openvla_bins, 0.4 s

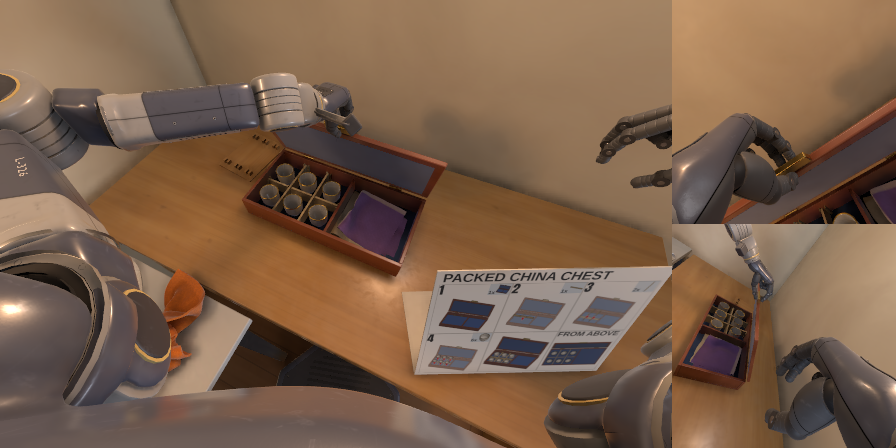R 417 -83 375, -18 35 92, -70 -71 13, 42, tips 15 18 125, 24 75 125, 6 75 125, -10 40 66, -21 39 60. L 9 -217 587, 15 24 96, -42 89 -16, 11, tips 15 -33 125, 24 -60 125, 6 -60 126, -10 -40 66, -21 -39 60. Base. Head 9 59. Camera 1477, 0 -52 -86

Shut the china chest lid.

128 128 128 128 128 128 111 128 128 128 128 128 128 128 128 128 128 128 128 128 128 128 119 153 126 134 131 126 29 128 128 128 128 128 128 128 128 128 128 128 128 128 128 128 128 128 128 128 128
